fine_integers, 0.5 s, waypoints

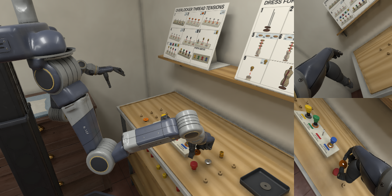R 481 -352 79, -1 8 -100, 91 42 2, 14, tips 17 26 107, 17 66 108, 7 45 63, -10 43 56, -22 42 51. L 399 351 201, 50 0 -87, -87 0 -50, 96, tips 15 12 123, 21 -106 124, 4 -106 125, -13 -107 122, -28 -104 102. Base. Camera 93 -819 589, 36 84 -41, 90 -43 -8
48127,-35164,7886,-16630,-26056,-940,1443,1747,2617,10703,1728,6604,10811,653,4515,6250,-1045,4268,5620,-2237,4215,5108,39883,35055,20144,-19254,19324,-5182,9600,1504,1201,12308,2110,-10569,12422,401,-10624,12529,-1255,-10688,12155,-2815,-10439,10221,0,0,0

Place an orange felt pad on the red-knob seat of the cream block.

50666,-24074,9999,-15960,-26443,-1000,0,1812,3734,10154,1978,5236,10124,650,4519,6331,-1062,4282,5612,-2201,4218,5093,39906,35070,20068,-19300,19364,-5091,9600,1501,1199,12308,2112,-10567,12423,401,-10621,12530,-1257,-10690,12154,-2816,-10437,10222,-15,17,3
